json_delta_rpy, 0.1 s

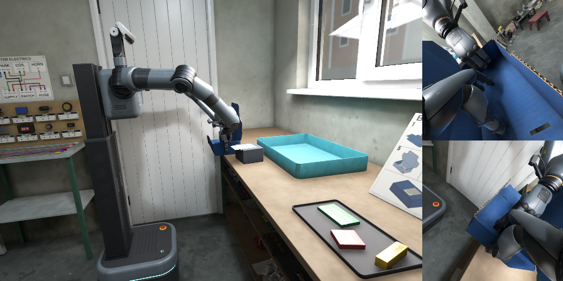R 563 -97 830, 3 -15 -99, -2 99 -15, 3, tips 16 32 123, 24 52 120, 6 51 118, -14 46 60. L 599 42 817, 6 -1 -100, 1 100 -1, 61, tips 13 5 124, 28 -100 125, 6 -44 68, -13 -41 60. Base. Camera 275 -1329 1192, 16 96 -23, 98 -18 -6

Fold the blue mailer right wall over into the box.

{"right": {"position": {"x": 0.8, "y": -0.6, "z": -2.0}, "grip": 0.00, "thumb": {"thumb_x": -0.1, "thumb_y": -2.3, "thumb_z": 2.0}, "index": {"index_x": 0.0, "index_y": 1.5, "index_z": 0.8}, "ring": {"ring_x": 0.0, "ring_y": 1.0, "ring_z": 0.2}}, "left": {"thumb": {"thumb_x": 0.0, "thumb_y": 1.1, "thumb_z": -0.1}}}
